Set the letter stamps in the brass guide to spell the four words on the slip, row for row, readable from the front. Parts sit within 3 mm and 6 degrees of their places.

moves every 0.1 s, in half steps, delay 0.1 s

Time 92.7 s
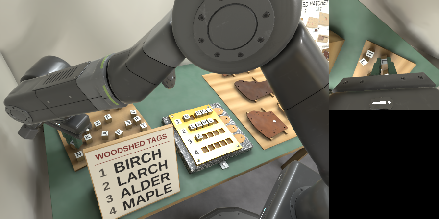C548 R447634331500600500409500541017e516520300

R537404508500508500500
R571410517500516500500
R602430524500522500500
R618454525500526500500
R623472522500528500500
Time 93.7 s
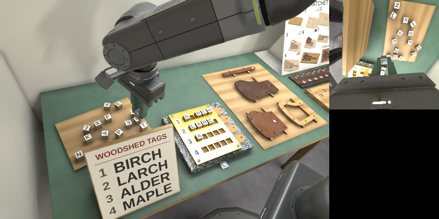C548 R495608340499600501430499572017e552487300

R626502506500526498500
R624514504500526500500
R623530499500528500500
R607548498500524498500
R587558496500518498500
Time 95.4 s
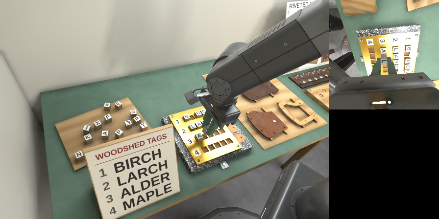C548 R541624340500600500460499592017e565483306

R500512500
R500524500
R500526498
R502520498
R502516500500500500500
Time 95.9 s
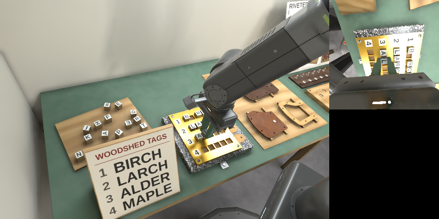C548 R541629340500600500460500592017e561485308

R502512500
hold
hold
R500500498500500500510
R500500498500500500509
hold
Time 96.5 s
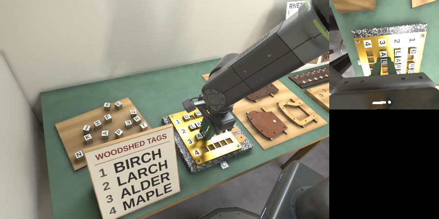C548 R541631340500600500460500592017e558486310

hold
hold
hold
R502480500
R500464502500502500500
R486466505500516500500
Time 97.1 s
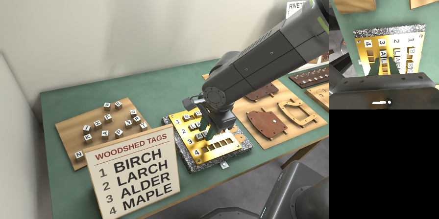C548 R541628340500600500460500592026e560486309

R465478513500534500500
R429486528500564500500
R398490541500592500500
R377494547500608500500
R373498550500616500500
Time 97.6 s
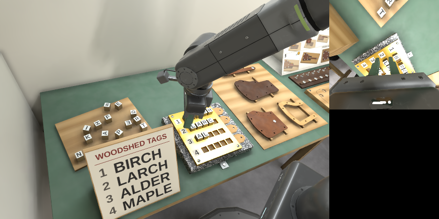C548 R523623348500600500516500599026e558486308

R373506550500618500500
R377514549500614502500
R392522542500600502500
R415526532502582502500
R450524519502550502500
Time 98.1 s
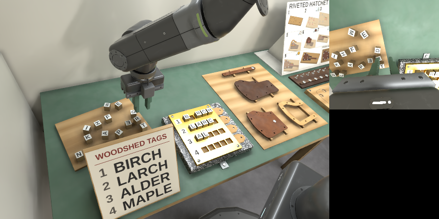C548 R490627360501600500592499538026e539501316

R481518506500520502500
R498508502
hold
hold
hold
hold
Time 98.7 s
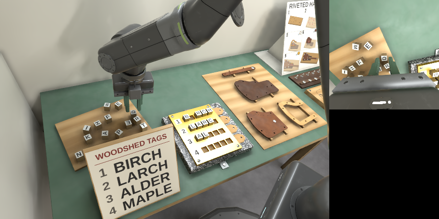C548 R485630362500600500597500523026e534506318

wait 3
R502512498
R502524498
R502526500
R502518500
hold
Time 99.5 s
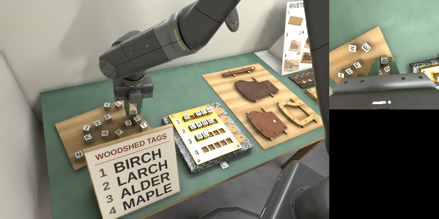C548 R485635362500600500597500524026e532509319

hold
R502498500500500500474
hold
hold
hold
hold
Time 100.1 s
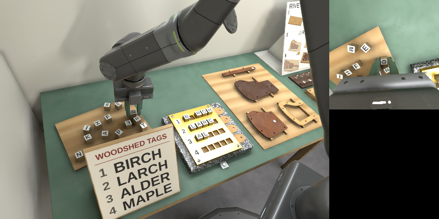C548 R486636362500600500597500524017e532509319

hold
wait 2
R502472498
R504448498500502500500
R517442494500510500500
R533450489500522500500
